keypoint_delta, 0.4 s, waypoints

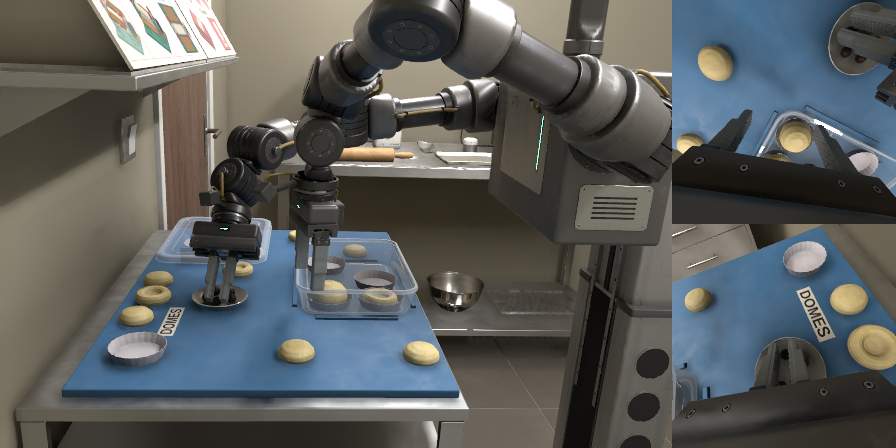R -179 394 916, -6 73 -68, -100 0 8, 14. L -30 341 896, -4 100 -1, -30 0 95, 85. Base. Camera 430, 1 28 96, 100 -4 0

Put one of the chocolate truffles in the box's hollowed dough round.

R500494499495501502504501501 L442505415497497508433496498 B500500500
